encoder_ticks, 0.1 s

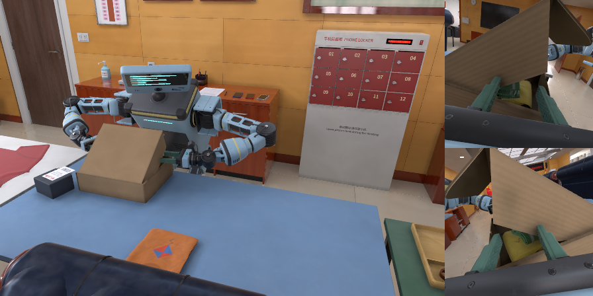R joints 129 85 -116 132 14 32 56, 403 -178 890, 23 97 1, 97 -23 -1, 60. L joints 107 82 -95 136 15 24 53, 396 146 886, 24 -97 0, -97 -24 -1, 61. Torso joints 261. Base. Camera 1577 818 1536, -87 -28 -41, -32 95 1
3517,3020,726,3553,2209,2413,2690,60,3270,2983,967,3593,2215,2326,2652,61,261,0,0,2048

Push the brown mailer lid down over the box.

3517,3018,727,3552,2206,2414,2693,60,3272,2984,966,3591,2212,2329,2656,61,261,0,0,2048
